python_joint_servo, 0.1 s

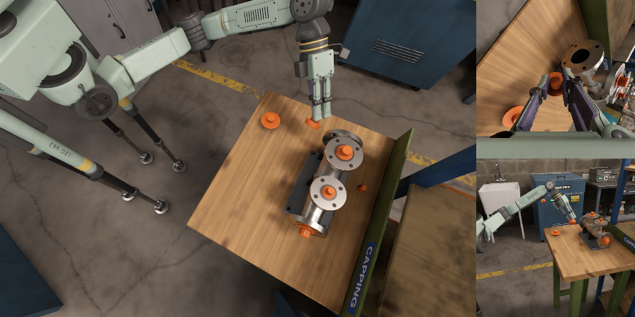R joints -67 82 61 84 76 86 -52, 810 154 97, 38 -52 -76, 42 -64 64, 22. Torso joints 598. Camera 733 -234 610, -16 35 -92, 95 30 -5
arm.servo_j([-1.170, 1.438, 1.068, 1.474, 1.332, 1.496, -0.904])
arm.gripper.move(0.022)
torso.move(0.598)

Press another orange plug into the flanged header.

arm.servo_j([-1.056, 1.421, 1.034, 1.138, 1.201, 1.541, -0.897])
arm.gripper.move(0.012)
